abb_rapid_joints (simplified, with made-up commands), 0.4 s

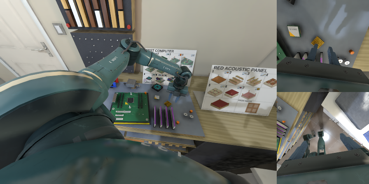R joints 120 60 -98 123 -68 97 -116, 348 -228 309, 0 0 -100, 0 -100 0, 110. L joints 92 31 -115 77 -82 68 -111, 538 193 70, -1 1 -100, 42 -91 -1, 34. Torso joints 434. Base. Head 46 44. Camera 86 59 545, 50 51 -70, 72 -69 0
T_ROB_R: MoveAbsJ [119.8,59.8,-97.6,123.4,-67.5,97.0,-116.0], v10, fine, tool0;
T_ROB_R: g_MoveTo 110.0;
T_ROB_L: MoveAbsJ [92.4,30.5,-115.1,76.8,-82.0,67.8,-111.2], v10, fine, tool0;
T_ROB_L: g_MoveTo 34.2;
Set_torso [433.7];
Set_base [0.0,0.0,0.0];
Set_head [46.1,44.4];

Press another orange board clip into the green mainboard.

T_ROB_L: MoveAbsJ [88.3,14.1,-112.0,60.3,-79.8,69.8,-102.0], v300, fine, tool0;
Set_base [-0.1,0.0,0.0];
Set_head [46.0,44.4];
